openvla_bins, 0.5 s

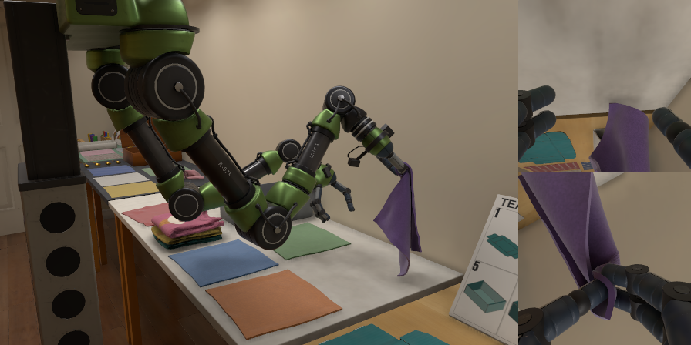R 360 -8 1100, 66 56 49, -26 -44 86, 0, tips 0 -4 140, 12 6 144, -12 8 145. L 236 117 1294, 38 90 -23, 87 -26 43, 80, tips 0 49 146, 12 -48 146, -12 -48 146. Base. Camera 538, -3 -98 -21

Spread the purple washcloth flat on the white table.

128 128 128 128 128 128 0 128 128 128 128 128 128 128 128 128 136 124 109 109 135 118 147 128 126 128 128 131 128 128 131 128 128 128 128
